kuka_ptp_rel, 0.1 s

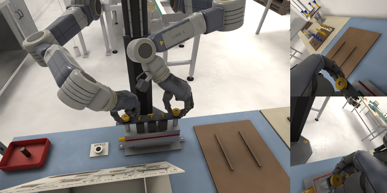R joints 18 84 -79 46 115 -101 -99, 531 -87 1031, 0 1 -100, -67 75 1, 23, tips 15 27 124, 24 65 125, 6 65 125, -10 40 66, -21 39 59. L joints 7 96 -100 75 72 -109 134, 532 85 1031, 0 1 -100, -35 -94 -1, 23, tips 15 -27 124, 24 -64 126, 7 -65 126, -10 -40 66, -21 -39 59. Torso joints 629. Base. Camera 920 -44 1483, -72 5 -69, 11 99 -4

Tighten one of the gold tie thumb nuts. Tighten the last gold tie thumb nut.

R: GRIP(21.8)
R: SET_thumb({thumb_x -0.1, thumb_y 2.2, thumb_z 0.1})
R: SET_index({index_x -1.0, index_y -1.9, index_z 0.0})
R: SET_middle({middle_x 1.0, middle_y 3.5, middle_z 0.2})
L: PTP_REL {A1 -0.05, A2 -0.01, A3 -0.01, A4 -0.04, A5 0.00, A6 -0.01, A7 0.00}
L: GRIP(7.4)
L: SET_thumb({thumb_x 0.1, thumb_y -6.3, thumb_z -1.0})
L: SET_index({index_x -0.8, index_y -2.2, index_z -0.7})
L: SET_middle({middle_x -0.9, middle_y 1.3, middle_z -0.7})
